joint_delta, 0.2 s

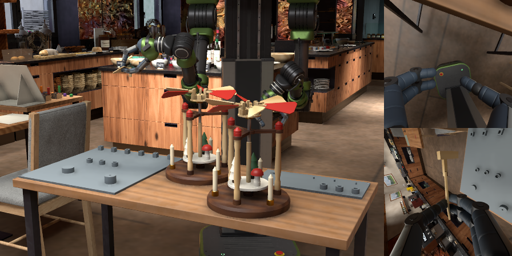R joints 10 24 113 -92 -89 -129, 494 -521 366, -7 -80 -60, 22 58 -79, 0, tips 0 -7 144, 12 7 146, -12 6 146. L joints -18 -6 129 45 -107 108, 382 39 109, 14 -9 -99, -29 -96 4, 40, tips 0 29 129, 12 -28 131, -12 -28 130. Torso joints 612. Base. Camera 2404 -277 539, -98 0 -21, 0 100 -1

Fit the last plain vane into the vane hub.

R411549491469462461500t500516492i500488494m500485492 L500500500501500500501t500500500i500500500m500500500
